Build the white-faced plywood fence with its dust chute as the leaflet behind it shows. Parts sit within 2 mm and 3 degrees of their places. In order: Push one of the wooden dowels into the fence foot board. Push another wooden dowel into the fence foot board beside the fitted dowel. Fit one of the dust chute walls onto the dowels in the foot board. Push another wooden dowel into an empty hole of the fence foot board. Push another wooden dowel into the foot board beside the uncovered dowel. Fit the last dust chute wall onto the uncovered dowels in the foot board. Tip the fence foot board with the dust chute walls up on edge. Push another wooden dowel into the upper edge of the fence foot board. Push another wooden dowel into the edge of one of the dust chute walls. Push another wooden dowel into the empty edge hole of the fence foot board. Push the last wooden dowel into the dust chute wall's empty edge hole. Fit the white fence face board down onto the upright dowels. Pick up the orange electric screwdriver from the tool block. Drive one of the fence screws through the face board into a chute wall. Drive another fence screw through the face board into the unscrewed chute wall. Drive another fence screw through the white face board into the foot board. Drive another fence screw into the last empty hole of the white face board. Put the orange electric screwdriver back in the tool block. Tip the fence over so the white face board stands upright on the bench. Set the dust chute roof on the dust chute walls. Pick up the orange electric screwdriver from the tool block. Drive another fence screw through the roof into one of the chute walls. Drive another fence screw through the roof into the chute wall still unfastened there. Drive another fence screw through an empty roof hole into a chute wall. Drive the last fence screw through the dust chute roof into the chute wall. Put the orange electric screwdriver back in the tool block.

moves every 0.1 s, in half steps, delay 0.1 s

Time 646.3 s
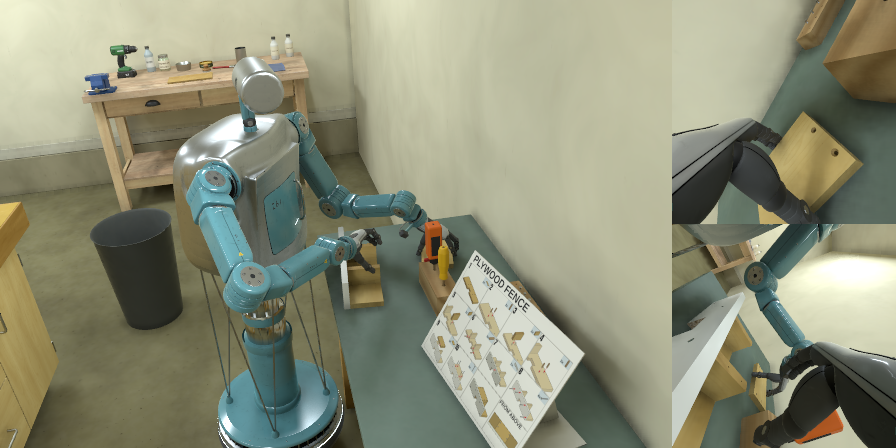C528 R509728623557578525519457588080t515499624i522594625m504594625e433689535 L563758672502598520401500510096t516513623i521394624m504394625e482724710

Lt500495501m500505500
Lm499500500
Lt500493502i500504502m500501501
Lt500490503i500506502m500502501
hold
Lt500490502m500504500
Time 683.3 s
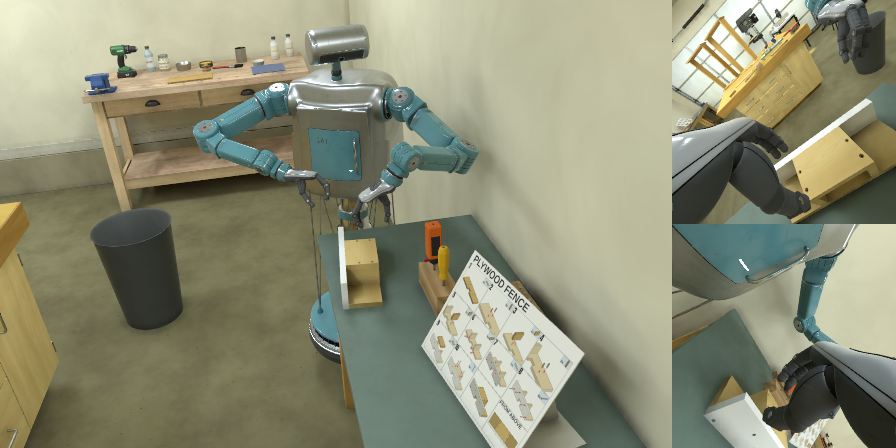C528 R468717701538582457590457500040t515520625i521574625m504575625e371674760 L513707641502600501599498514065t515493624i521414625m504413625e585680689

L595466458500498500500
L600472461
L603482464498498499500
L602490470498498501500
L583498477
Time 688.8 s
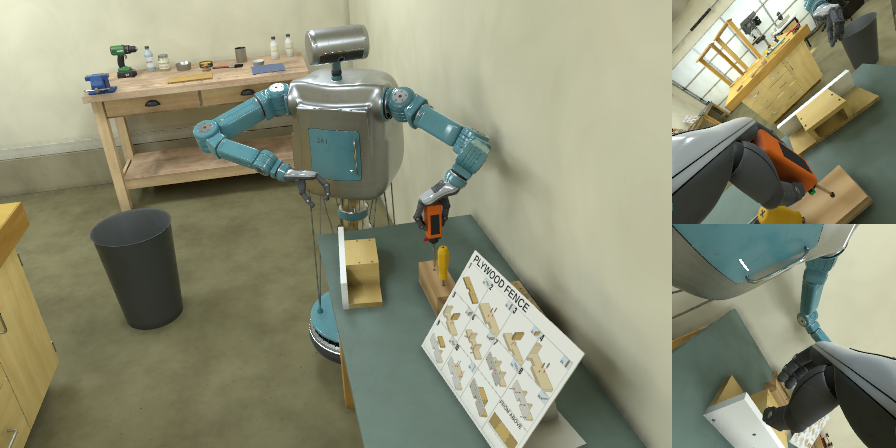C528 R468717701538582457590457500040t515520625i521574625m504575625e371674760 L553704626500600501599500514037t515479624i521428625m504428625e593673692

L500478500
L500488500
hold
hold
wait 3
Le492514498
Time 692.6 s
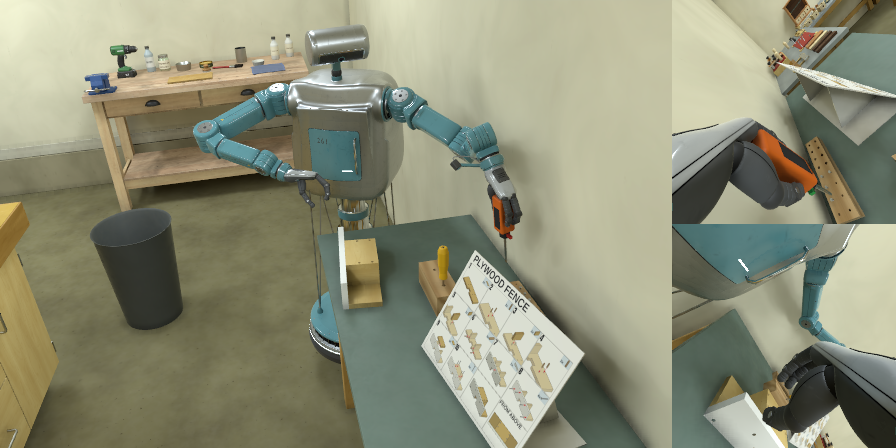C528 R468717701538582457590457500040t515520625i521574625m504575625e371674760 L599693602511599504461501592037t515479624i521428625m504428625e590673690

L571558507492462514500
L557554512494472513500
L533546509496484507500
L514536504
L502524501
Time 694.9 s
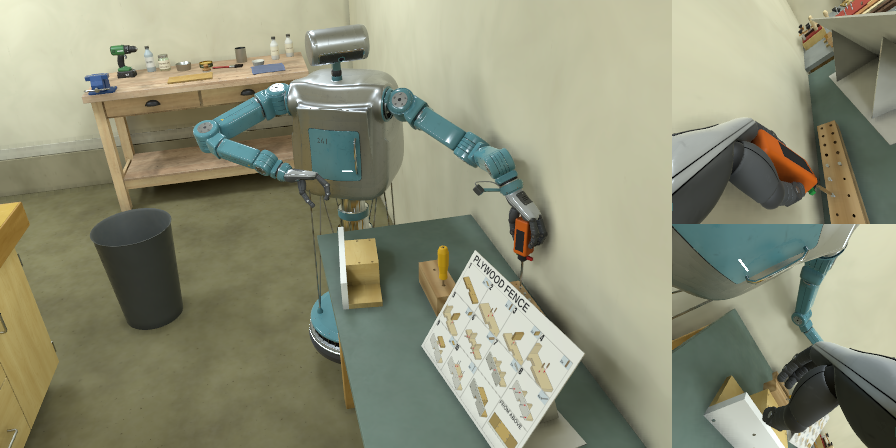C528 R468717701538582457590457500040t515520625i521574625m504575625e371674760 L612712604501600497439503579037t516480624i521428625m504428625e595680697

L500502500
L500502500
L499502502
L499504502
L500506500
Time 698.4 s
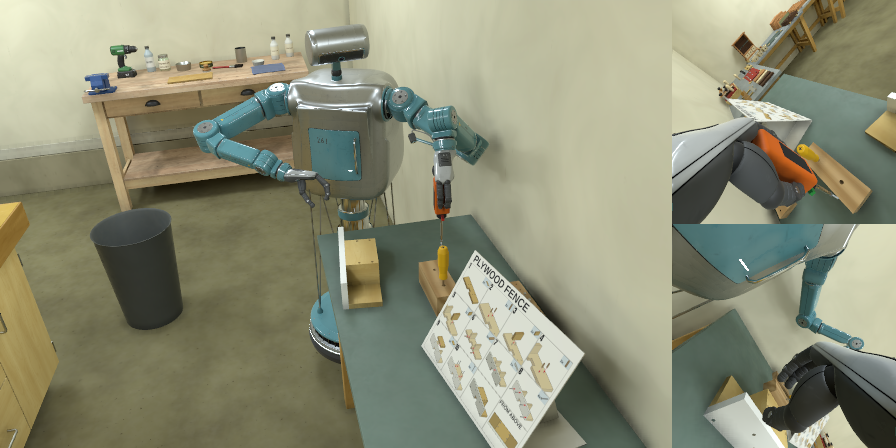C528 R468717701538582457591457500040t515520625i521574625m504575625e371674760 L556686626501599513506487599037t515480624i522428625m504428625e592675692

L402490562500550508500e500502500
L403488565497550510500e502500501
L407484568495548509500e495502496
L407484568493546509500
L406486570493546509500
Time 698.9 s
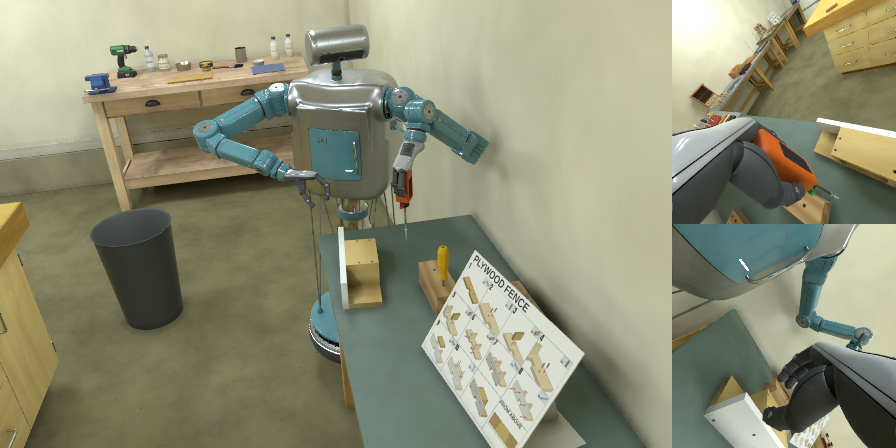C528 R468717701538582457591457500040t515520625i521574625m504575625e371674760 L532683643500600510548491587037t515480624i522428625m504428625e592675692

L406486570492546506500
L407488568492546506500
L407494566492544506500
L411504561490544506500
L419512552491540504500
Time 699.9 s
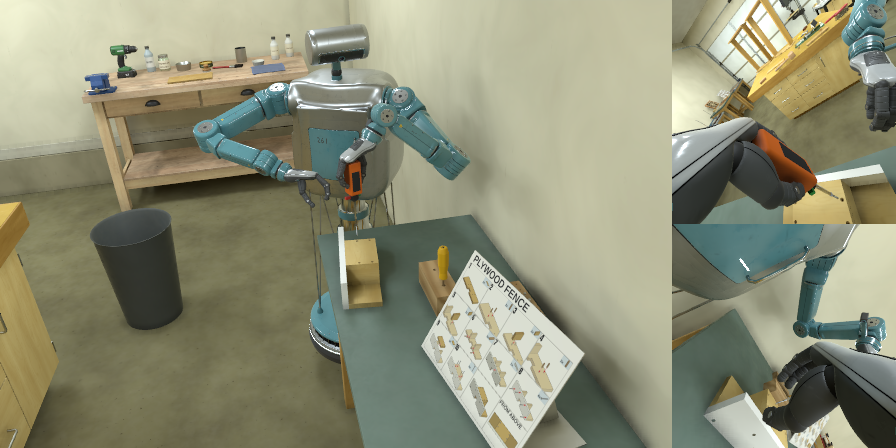C528 R468717701538582457591457500040t515520625i521574625m504575625e371674760 L498687667497600499588503547037t515480624i522429625m504428625e576684686

hold
hold
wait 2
L502508501
L501516502
L501514502
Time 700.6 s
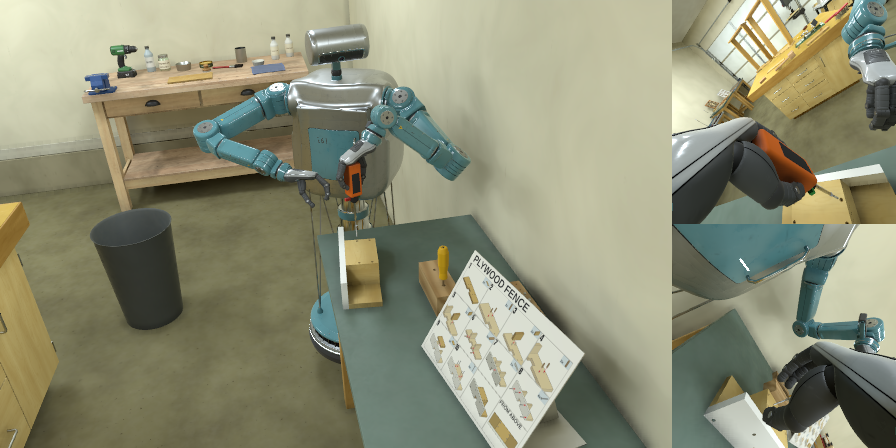C528 R468717701538582457590457500040t515520625i521574625m504575625e371674761 L498688667497600499588503547037t515480624i522429625m504428625e577685687

L500508500
L500506500
L500508500
L500514500
L500518500
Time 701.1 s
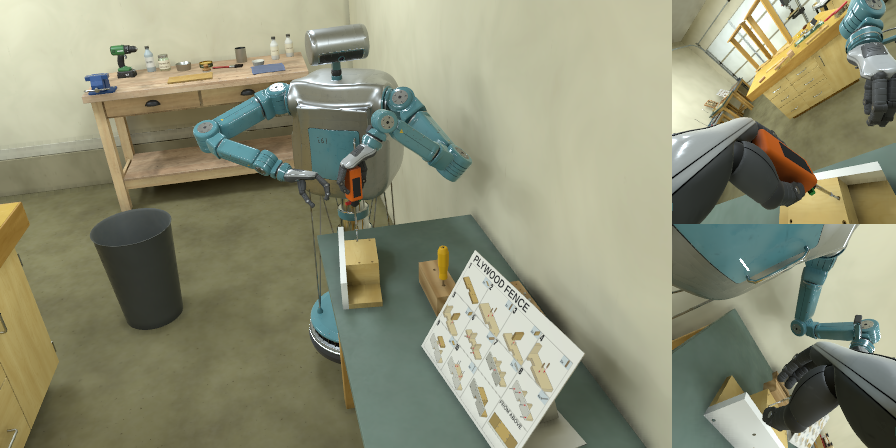C528 R468717701538582457590457500040t515520625i521574625m504575625e371674761 L498692667497600499588503547037t515480624i522429625m504428625e578687688

L499520502
L501518502
L502514501
L502510501
L502512501500502500500
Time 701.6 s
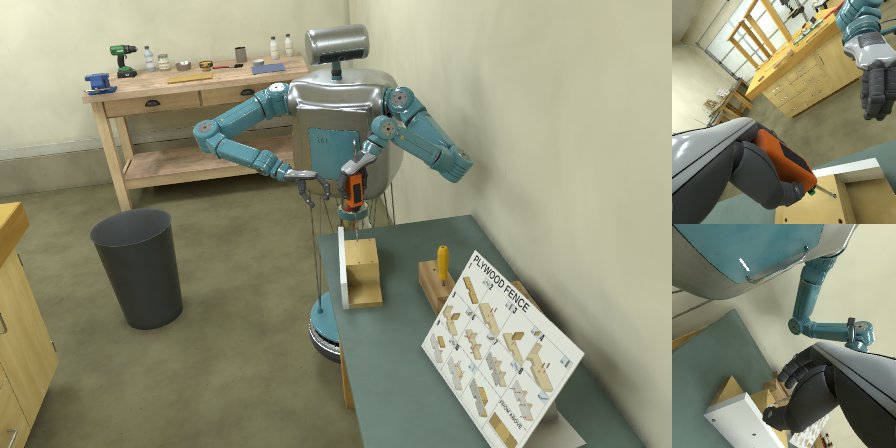C528 R468717701538582457590457500040t515520625i521574625m504575625e371674761 L498696667497600499588503547037t515480624i522429625m504428625e580689691

L502516501
L502520501
L502524501
hold
hold
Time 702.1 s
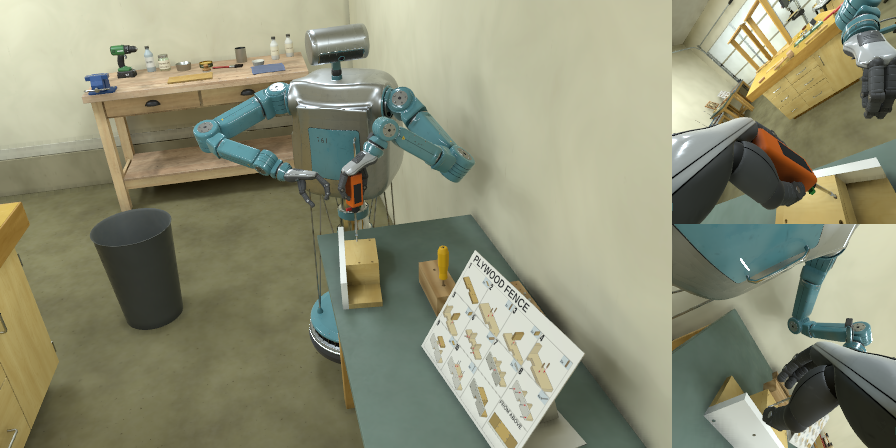C528 R468717701538582457590457500040t515520625i521574625m504575625e371674761 L498697667495600498588505546036t516479624i522428625m504428624e581689691

L502522501
Lt501469490i499520494m500510498
L502522501t504455481i499530489m500515496
L502524501t504453479i499532488m500516495
hold
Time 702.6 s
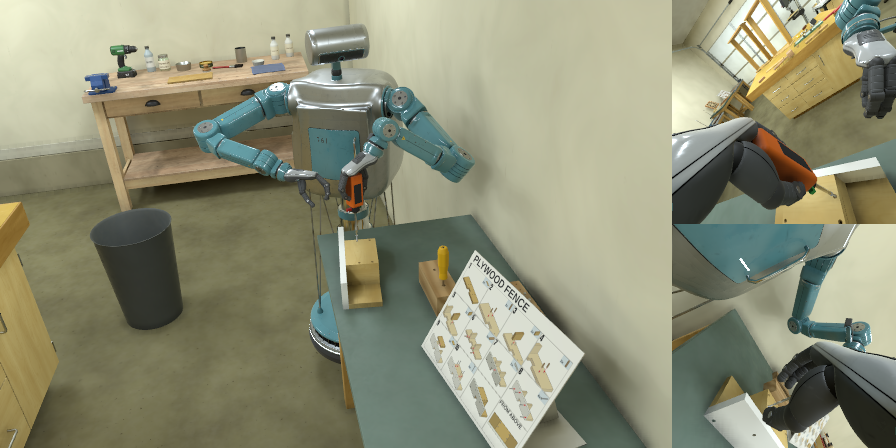C528 R468717701538582457590457500040t515520625i521574625m504575625e371674761 L498697667496600498588505547036t517479624i522429625m504429624e581689692

L499524502t504453478
Li488527489
L502524501
hold
L502524499i493531488m501517494
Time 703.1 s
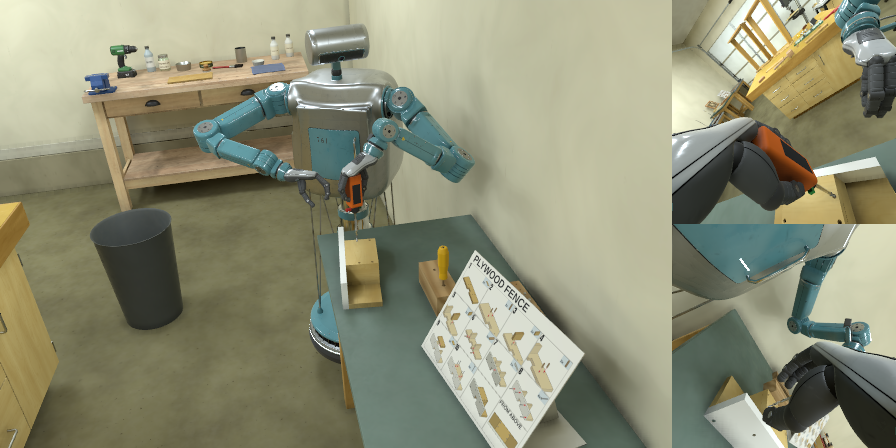C528 R468717701538582457590457500040t515520625i521574625m504575625e371674761 L498698667496600498588505547035t516479624i527429625m504428625e581690692

hold
L501526498
hold
L502526499
hold
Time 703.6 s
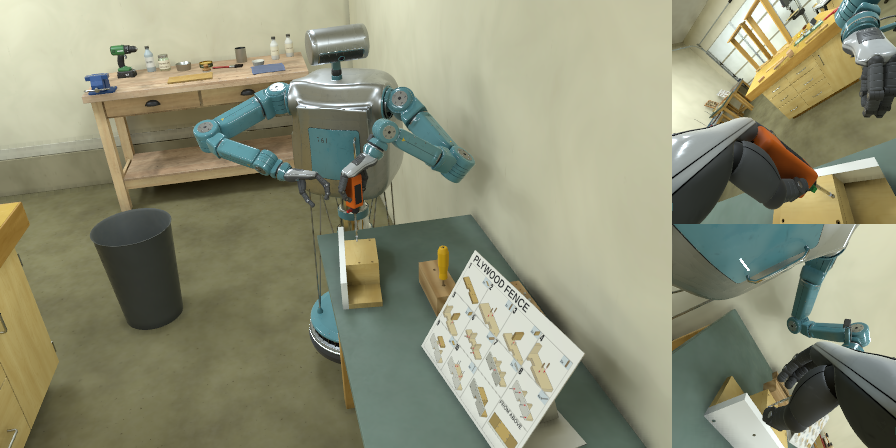C528 R468717701538582457590457500040t515520625i521574625m504575625e371674761 L498699667495600499588504547034t522478624i520428625m503431624e581690692

L502526499
hold
L502526499
L502526499
L502528499
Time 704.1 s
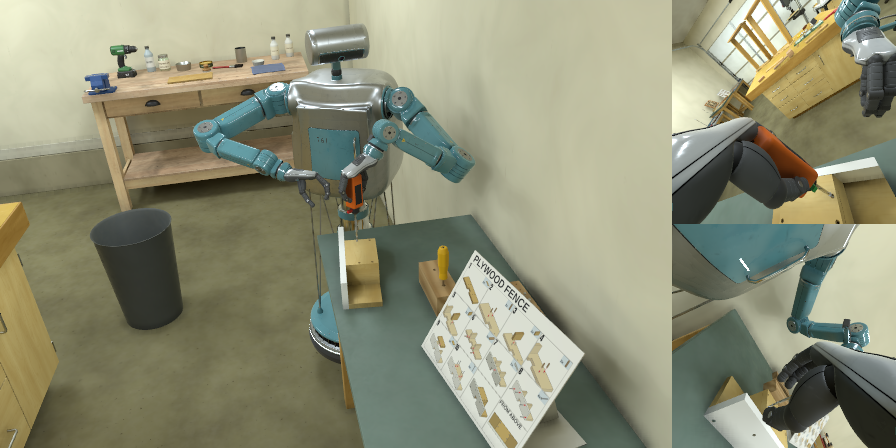C528 R468717701538582457590457500040t515520625i521574625m504575625e371674761 L498699667495600499588505547034t523478624i520428625m503431624e582690692

hold
hold
L503528497
hold
L502528499
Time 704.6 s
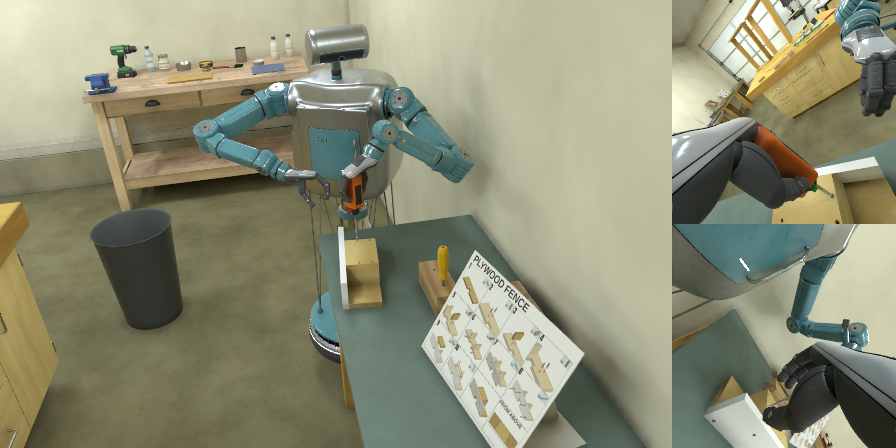C528 R468717701538582457590457500040t515520625i521574625m504575625e371674761 L498700667495600499588505547034t524478623i520428625m503432624e582690693

hold
L502528499
L502528499
L502528499
L502528499
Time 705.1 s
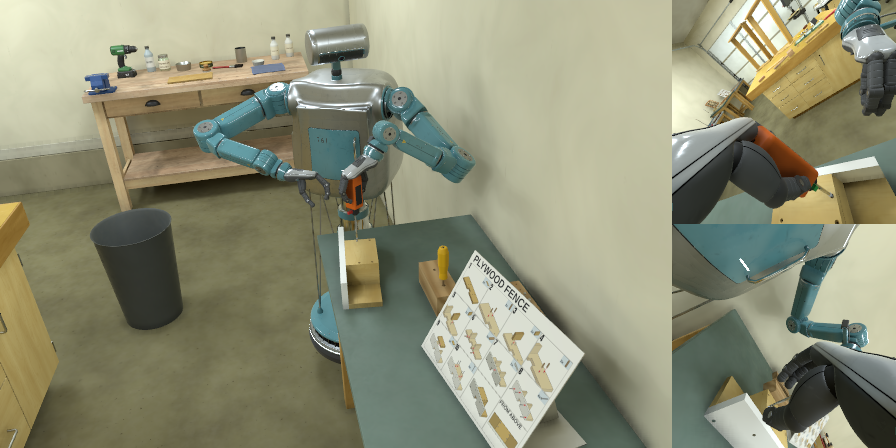C528 R468717701538582457590457500040t515520625i521574625m504575625e371674761 L498700667495600499588505547033t526478623i520428625m503432623e582690693

L502528499
hold
hold
hold
hold
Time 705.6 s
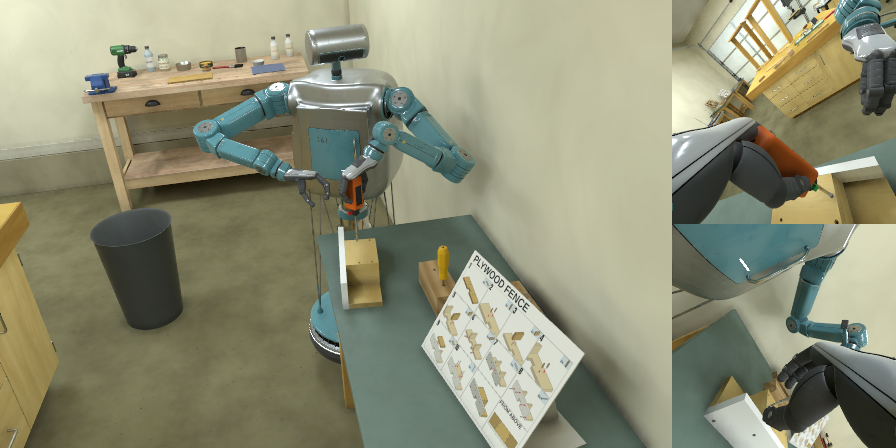C528 R468717701538582457590457500040t515520625i521574625m504575625e371674761 L498700667495600499588505547033t526478623i519428625m503433623e582691693

L502530499
L502534499
hold
L502534499
hold
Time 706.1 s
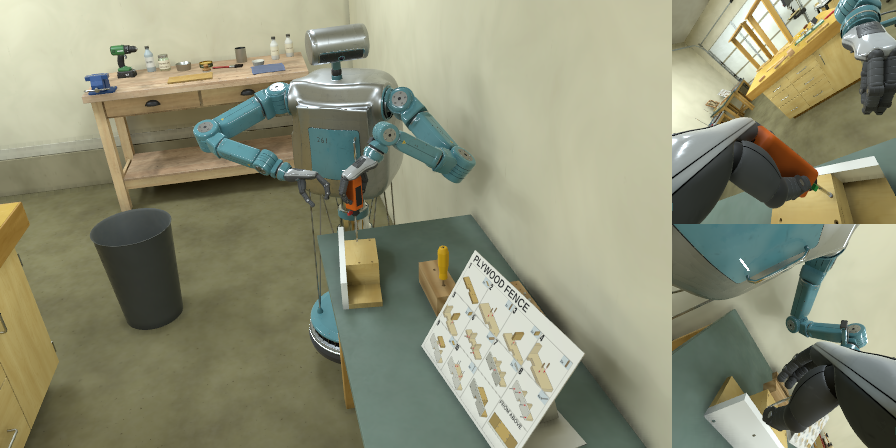C528 R468717701538582457590457500040t515520625i521574625m504575625e371674761 L498701667495600499588505547033t526478623i519428625m503433623e582691693

L502534499
hold
L502534499
hold
L502534499
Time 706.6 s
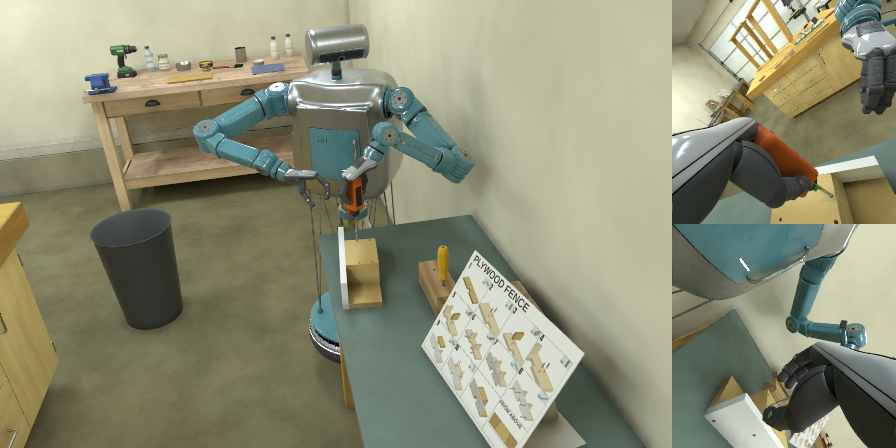C528 R468717701538582457590457500040t515520625i521574625m504575625e371674761 L498701667495600499588505548033t526478623i519428625m503433623e582691693

hold
L502534499
hold
L502534499
hold
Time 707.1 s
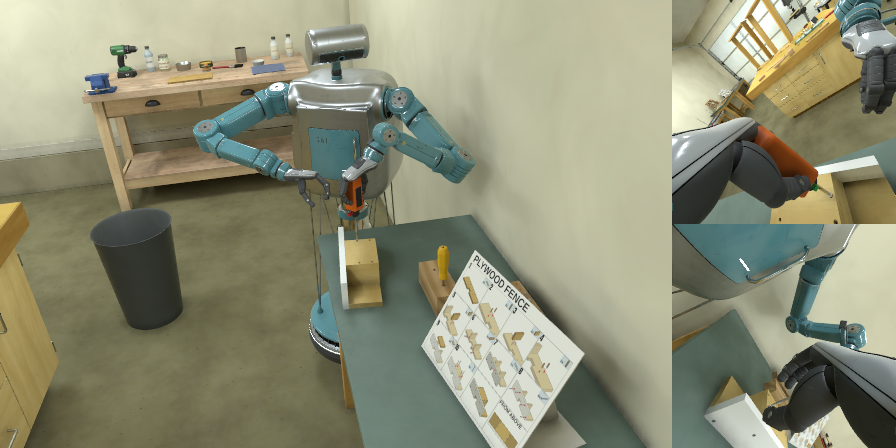C528 R468717701538582457590457500040t515520625i521574625m504575625e371674761 L498702667495600499588505548033t526478623i519428625m503433623e582691693

L502534499
hold
L502534499
hold
L502534499
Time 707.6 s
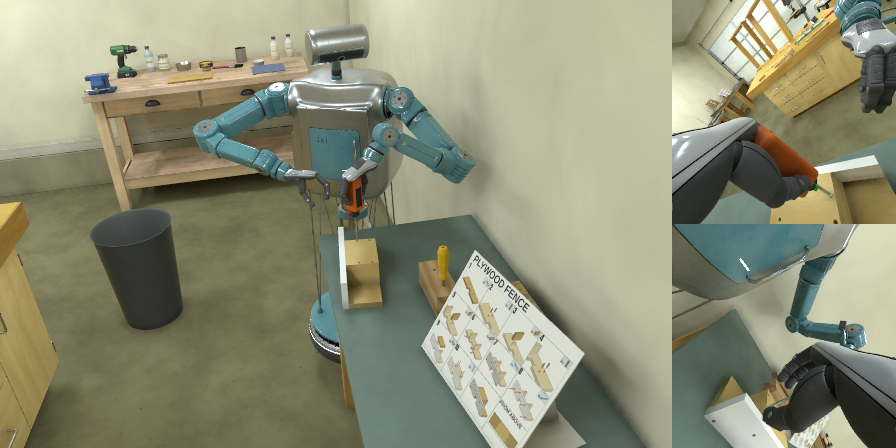C528 R468717701538582457590457500040t515520625i521574625m504575625e371674761 L498702667495600499588505548033t527478623i519428625m503433623e582691694

hold
L502534499
hold
hold
hold
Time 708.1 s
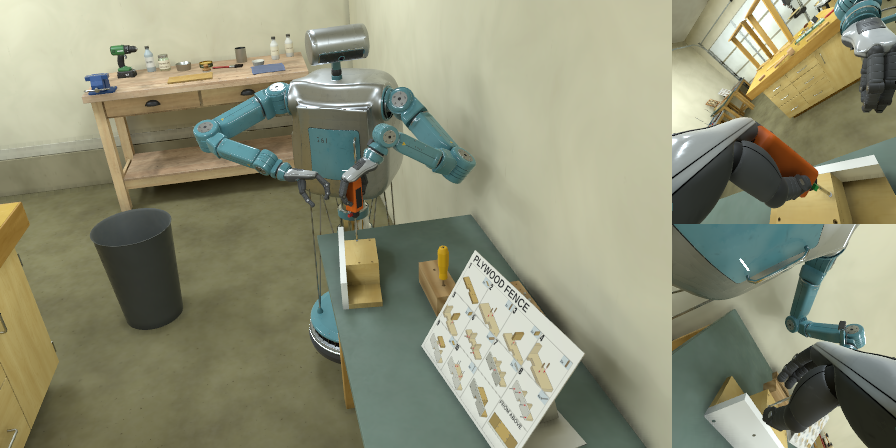C528 R468717701538582457590457500040t515520625i521574625m504575625e371674761 L498702667495600499588505548033t527478623i519428625m503433623e583691694

hold
hold
hold
hold
hold
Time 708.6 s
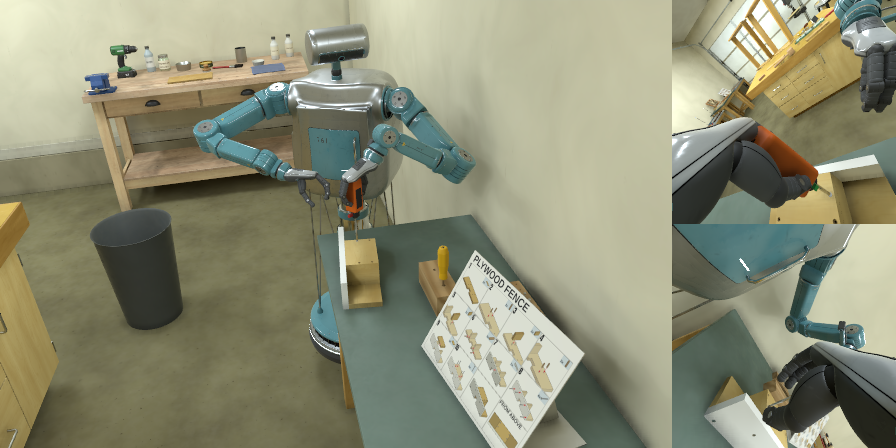C528 R468717701538582457590457500040t515520625i521574625m504575625e371674761 L498703667495600499588505548033t527478623i519428625m503433623e583692694

hold
L502532499
L504536499
hold
hold
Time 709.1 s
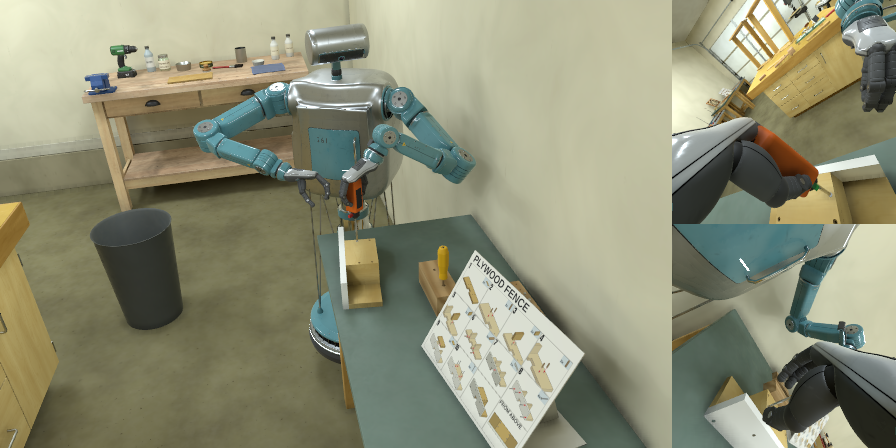C528 R468717701538582457590457500040t515520625i521574625m504575625e371674761 L498703667495600499587505548032t528478623i519428625m503434623e583692694

hold
L499520498t493459484i501528490m501509497
L497506497t492465488i501524493m501506498
L497496497t492468490i501522494m501505498
L500488500t492471492i501520495
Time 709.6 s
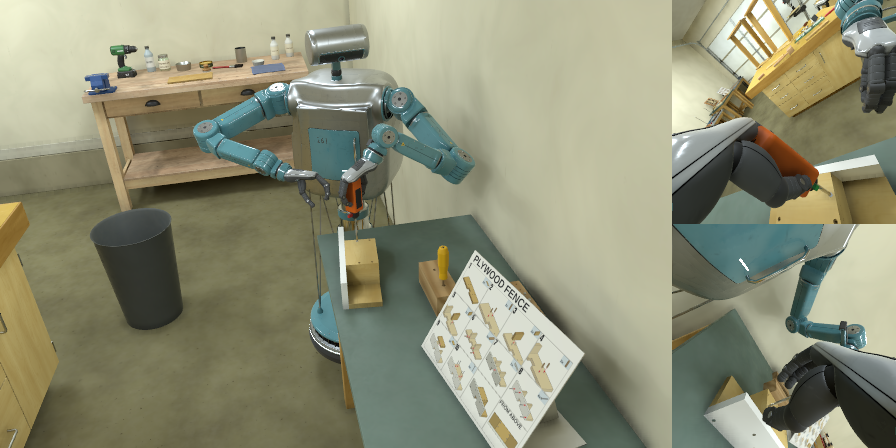C528 R468717701538582457590457500040t515520625i521574625m504575625e371674760 L498702667496600500588503548033t527479623i520428625m503433624e582691693

L502480501t493472492i500519495m501505498
L500478500t498473493i500518496
L498482499t501474493i499517496
L498488499t503475493
L500494500i499516496
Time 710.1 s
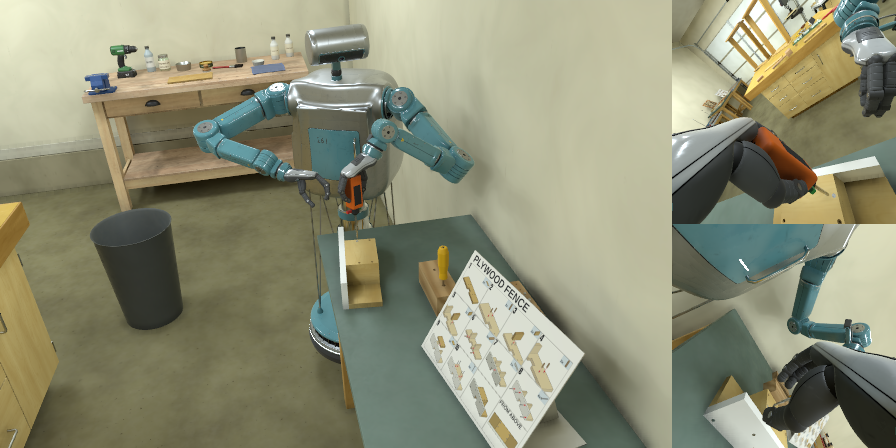C528 R468717701538582457590457500040t515520625i521574625m504575625e371674760 L498698667497600499589503546036t520479624i521428626m503429625e581690691

Lt504476494
hold
Li499516496m501507498
Lt503477494
hold
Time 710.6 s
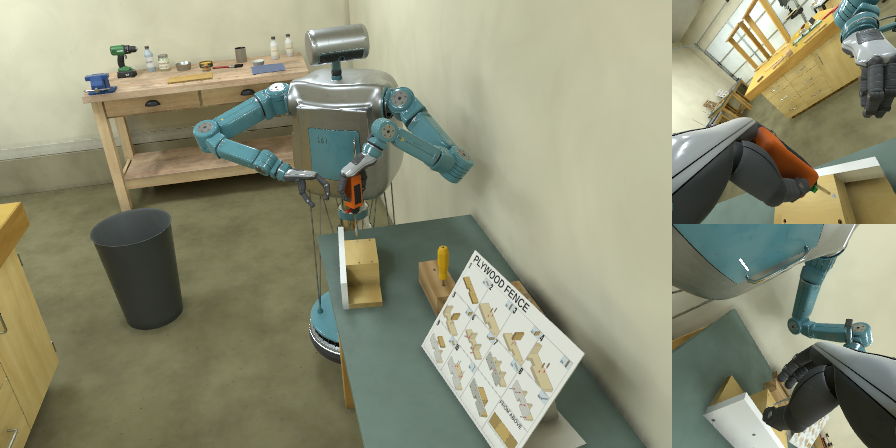C528 R468717701538582457590457500040t515520625i521574625m504575625e371674761 L498698667497600499589503546036t523479624i521427625m504430625e580689691

Lm500506498
hold
hold
Lt503477494i499516496
hold
hold
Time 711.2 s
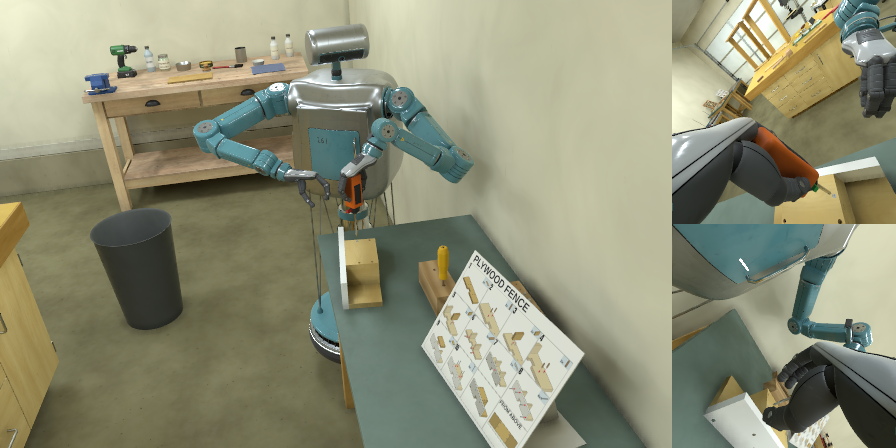C528 R468717701538582457590457500040t515520625i521574625m504575625e371674761 L498698667497600499589503546035t525479624i521427625m503431625e581689691

L500500500
hold
hold
hold
L514480485
L529462469
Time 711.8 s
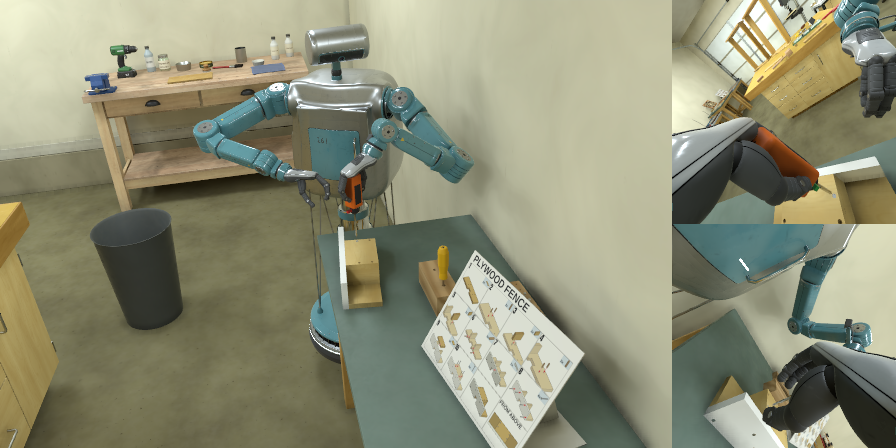C528 R468717701538582457590457500040t515520625i521574625m504575625e371674761 L498698667497600499589503546035t526479624i521427625m503431625e581689691

L542446453
L548436445
L552430440
L552430440
L552432440
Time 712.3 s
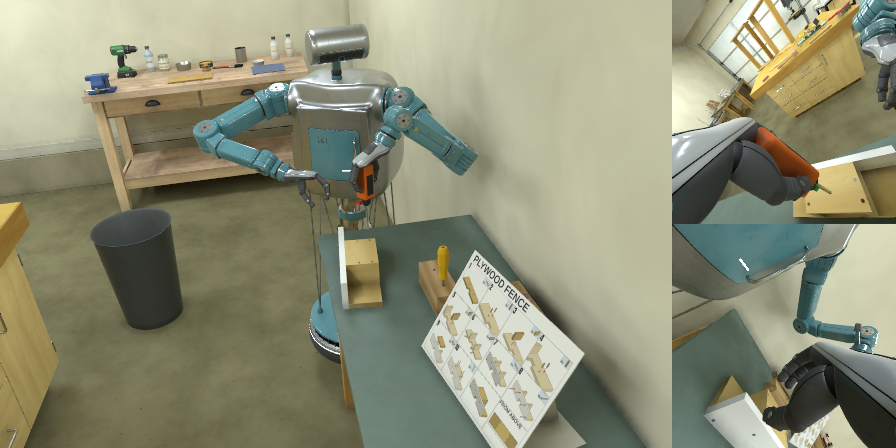C528 R468717701538582457590457500040t515520625i521574625m504575625e371674761 L509684654496600499589503546035t527479624i521427625m503431625e583681689

L552432440
L552432440
L549434441
L543442450
L533454461e493458488
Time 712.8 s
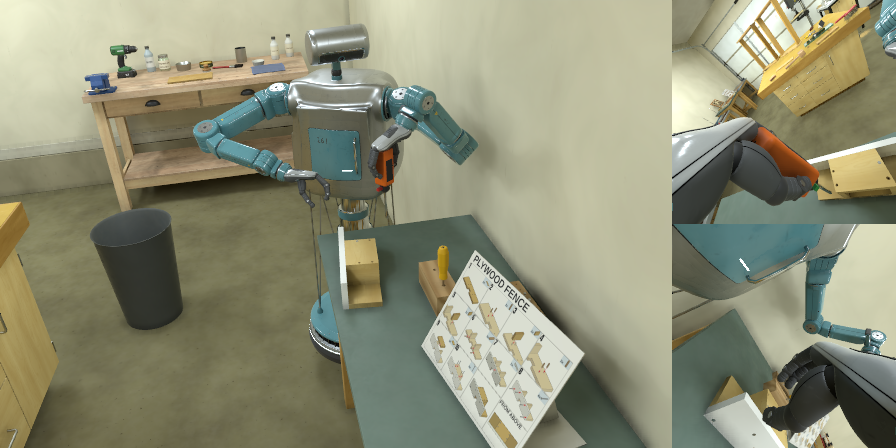C528 R468717701538582457590457500040t515520625i521574625m504575625e371674761 L522667638496600500589504546035t527479624i521427625m503431625e581670683

L518472478e503470497
hold
hold
L500500500
hold
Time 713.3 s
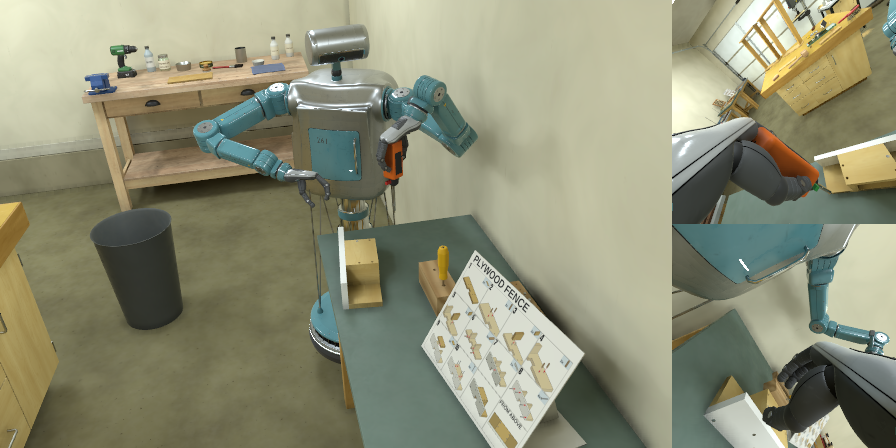C528 R468717701538582457590457500040t515520625i521574625m504575625e371674760 L527661633496600499589503546035t527479624i520427625m503431625e581663682

B500499495
B499499482
B498499464
B497499450
B497499443
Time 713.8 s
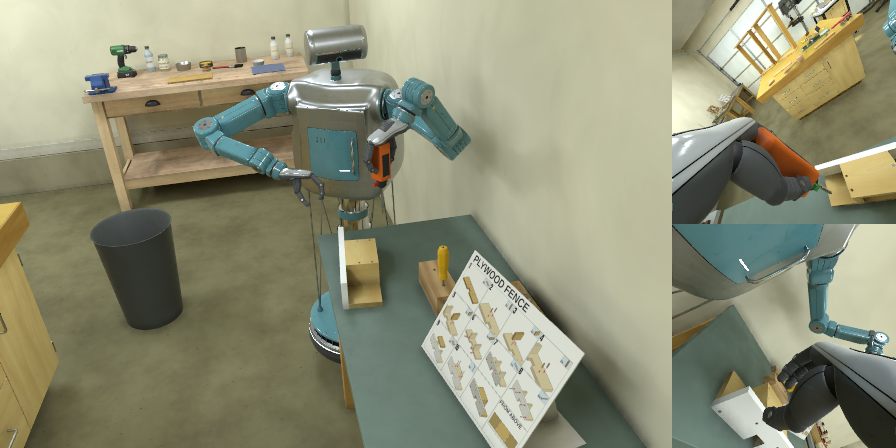C528 R462717704535582454590458493040t515520625i521574625m504575625e369674768 L515661631496600500592503539035t527479624i520427625m503431624e575664678

B497500444
B498500452
B499499467
B499499485
hold
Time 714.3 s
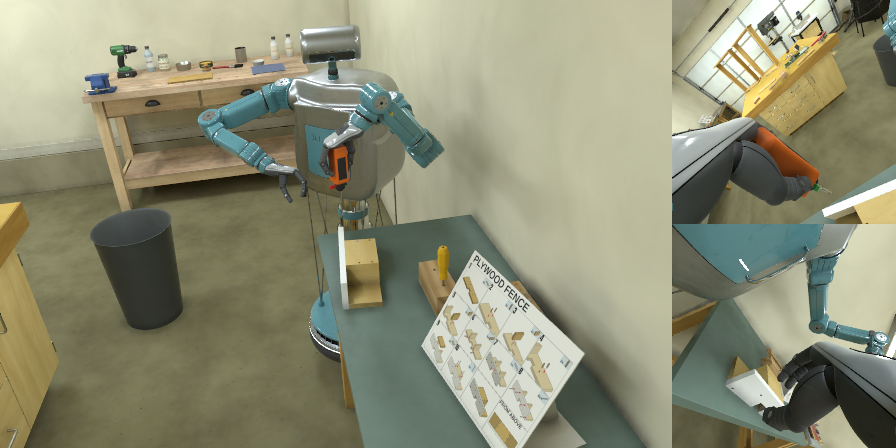C528 R448717712527582449588457478040t515520625i521574625m504575625e369674794 L488661632497600500597503523035t527479624i520427625m503431625e553664666

hold
hold
hold
hold
hold
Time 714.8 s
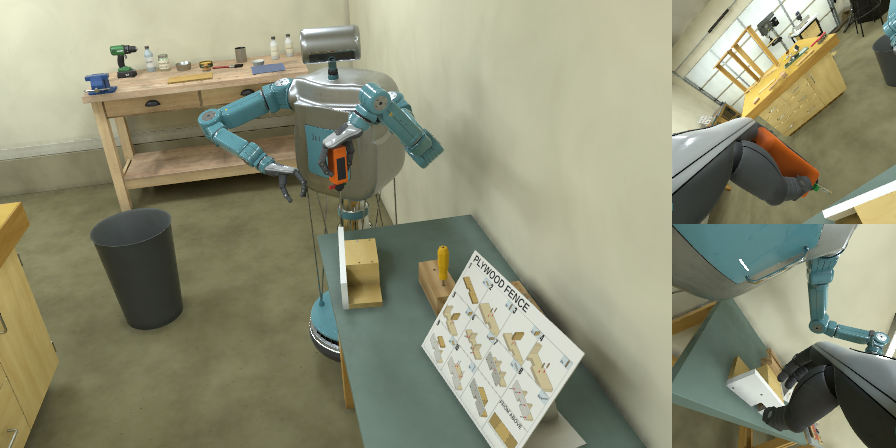C528 R448717712527582449588457478040t515520625i521574625m504575625e369674794 L488661632496600500597503523035t527479624i520427625m503431624e553664666

hold
L522516494496488502500
L544534487492476502500
L565548471490464504500
L571554457490456504500
L571550443492452504500
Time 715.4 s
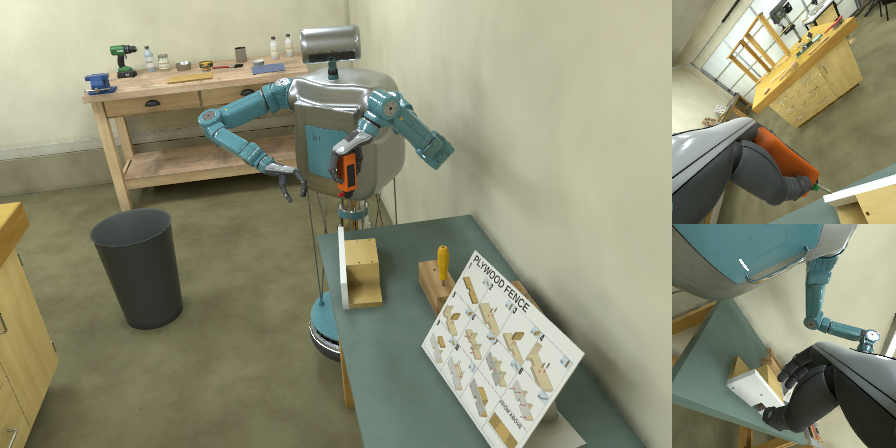C528 R448717712527582449588457478040t515520625i521574625m504575625e369674794 L496667628495600495592506538035t527479624i520427625m503431624e564667671

L571540433494452504500
L573528427498452504500
L577518427500450504500
L583508429502450504500
L587500436504450502500
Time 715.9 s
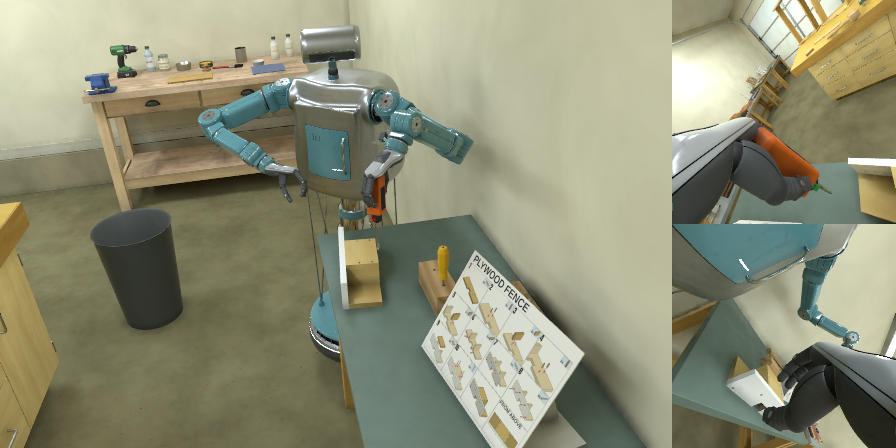C528 R448717712527582449588457478040t515520625i521574625m504575625e369674794 L516678611495599489567511573035t527479624i520427625m503431624e578668678

L591498442506450500500
L593498448508450500500
L595502452508450500500
L597506458506450500500
L599514462506450500500
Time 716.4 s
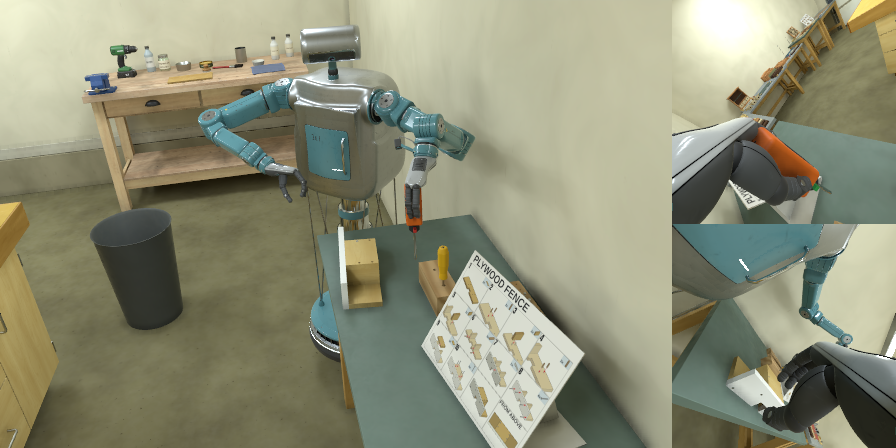C528 R448717712527582449588457478040t515520625i521574625m504575625e369674794 L540678595498600493527507596035t527479624i520427625m503431624e578665678

L601520468506450498500
L600530474504452498500
L600536480502456500500
L600540488500458500500
L600542492500458500500
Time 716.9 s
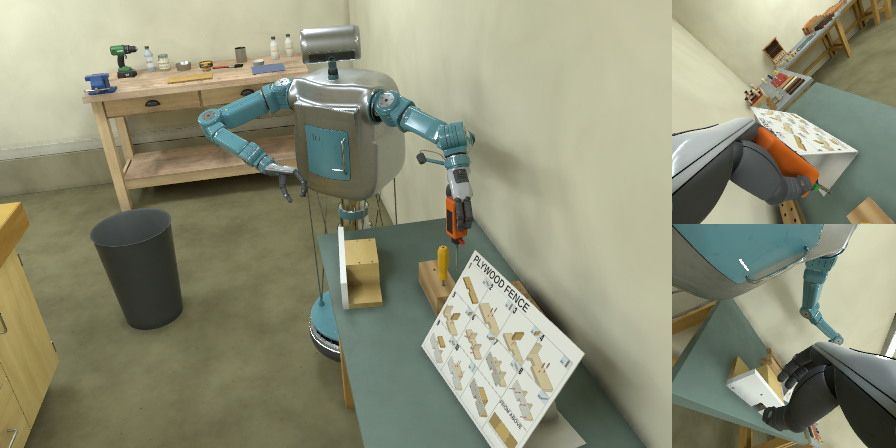C528 R448717712527582449588457478040t515520625i521574625m504575625e369674794 L567685587500600497484503599035t527479624i520427625m503431624e579664678

L598544498500462500500
L598546502500464502500
L600546510498468502500
L598544514498470502500
L586540514498474500500
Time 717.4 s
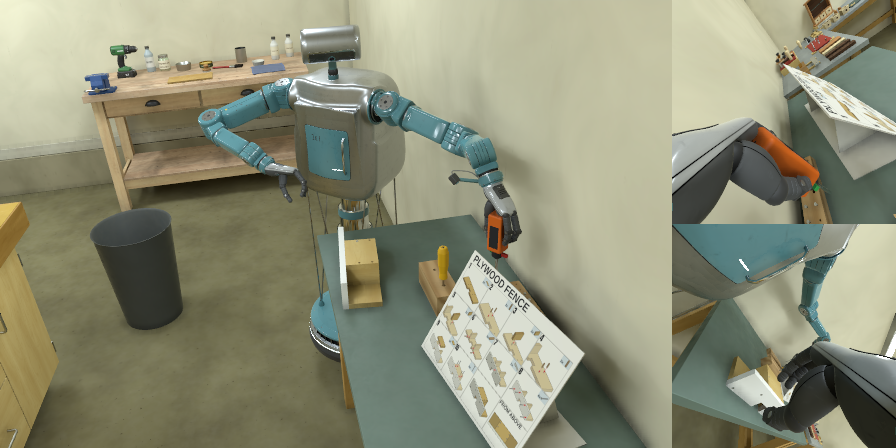C528 R448717712527582449588457478040t515520625i521574625m504575625e369674794 L593698587499600497451502587035t527479624i520427625m503431624e582664681

L566540509498480500500
L538536507498488500500
L514532502
L502522500500500500500
L500514500
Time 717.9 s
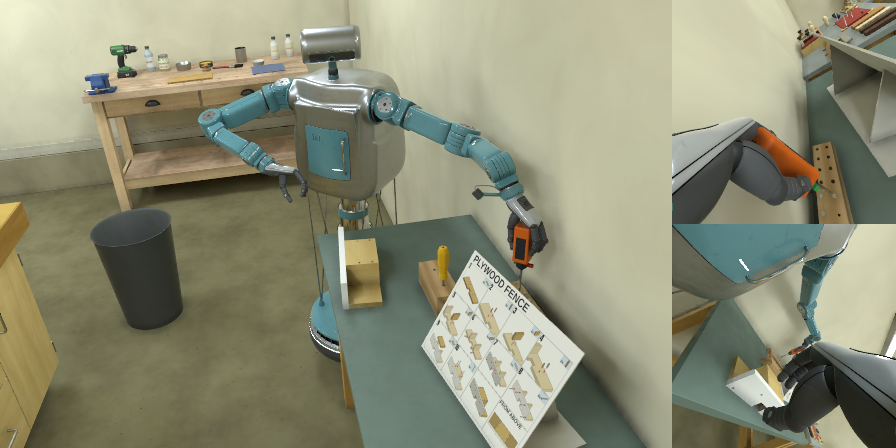C528 R448717712527582449588457478040t515520625i521574625m504575625e369674794 L608709589499600496438503579035t527479624i520427625m503431624e584666683

hold
hold
hold
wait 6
L500504502
L502510502
